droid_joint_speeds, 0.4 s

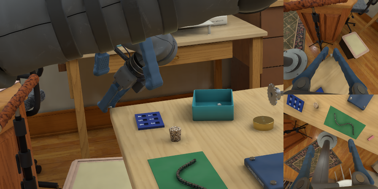R joints 101 38 -84 122 -116 119 -142, 400 -115 215, 0 0 -100, 12 -99 0, 124. L joints 91 9 -124 62 136 -128 24, 575 246 13, -21 67 -71, 95 30 0, 17. Camera -53 -780 468, 55 76 -34, 79 -61 -8

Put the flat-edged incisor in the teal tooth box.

[0.00, 0.00, 0.00, 0.00, 0.00, 0.00, 0.00, 0.00, -0.01, 0.00, 0.01, -0.04, -0.01, 0.00, -0.03, 0.86]
